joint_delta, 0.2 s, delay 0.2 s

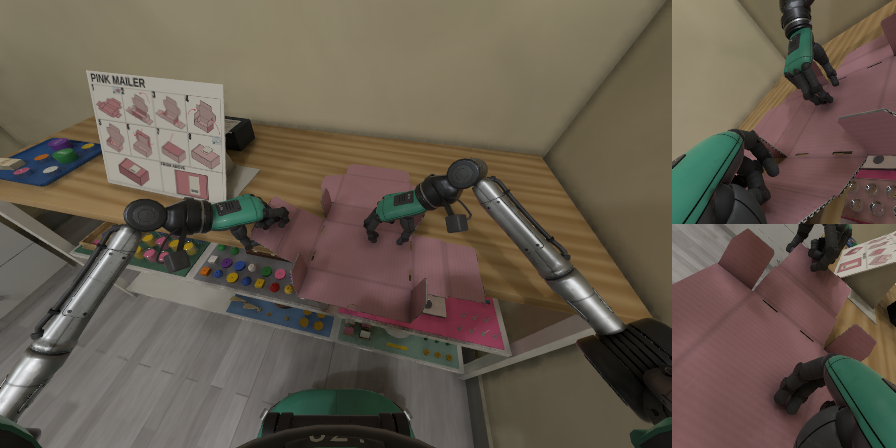R joints 37 38 -29 106 73 -82 -39, 466 -120 17, 1 0 -100, 22 97 0, 43, tips 15 15 124, 24 75 125, 6 72 124, -10 40 63, -21 40 57. L joints 10 40 -5 120 78 -63 -38, 450 142 48, 20 -32 -93, -45 81 -38, 29, tips 16 -16 107, 16 -78 108, 7 -44 74, -10 -40 66, -21 -39 59. Torso joints 241. Base. Head 0 41. Camera 136 0 440, 66 0 -75, 0 -100 0

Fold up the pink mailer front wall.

R488499500491502513485487t500505500i500500501m500503501r500501496l500501497 L713474372488547350542499t499500500i500501500m500500500r500500500l500500500 B500500500 E499500
